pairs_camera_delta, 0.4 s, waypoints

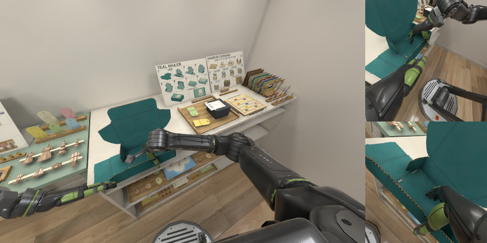R -147 182 596, 9 79 61, -65 -42 63, 89, tips 15 -5 124, 22 99 125, 4 99 125, -13 100 121, -28 99 105. L -285 293 381, 57 81 14, -37 40 -83, 26, tips 55 -104 74, 27 -143 97, 4 -147 109, -17 -142 101, -40 -122 86. Base. Camera 1404, 0 -73 -68

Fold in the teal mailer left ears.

R: position x=+2 y=+9 z=+7 rotation rx=-2.0 ry=+0.8 rz=-1.2 grip=+6 thumb thumb_x=+0 thumb_y=+0 thumb_z=+0 index index_x=+0 index_y=+0 index_z=+0 middle middle_x=+1 middle_y=+13 middle_z=+0 ring ring_x=+0 ring_y=+0 ring_z=+0 little little_x=+0 little_y=+1 little_z=+0 | L: position x=+2 y=+13 z=+37 rotation rx=-0.2 ry=-5.6 rz=-4.9 grip=+2 thumb thumb_x=+1 thumb_y=+0 thumb_z=-1 index index_x=+0 index_y=+0 index_z=+1 middle middle_x=+0 middle_y=-5 middle_z=-5 ring ring_x=+0 ring_y=-3 ring_z=-4 little little_x=+0 little_y=+0 little_z=+0 | base forward=+0 left=+0 turn_left=+0.0
